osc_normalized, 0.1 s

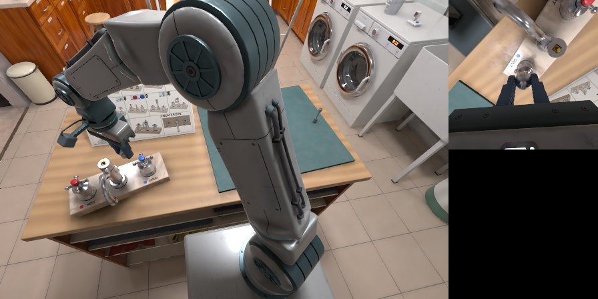R 392 352 197, 0 0 -100, 58 81 -1, 26. Base. Camera -4 137 681, 58 -11 -80, -19 -98 0

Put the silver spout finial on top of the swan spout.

[0.008, 0.114, 0.021, -0.003, 0.000, 0.114, 1.00, 0.000, 0.000, 0.000]
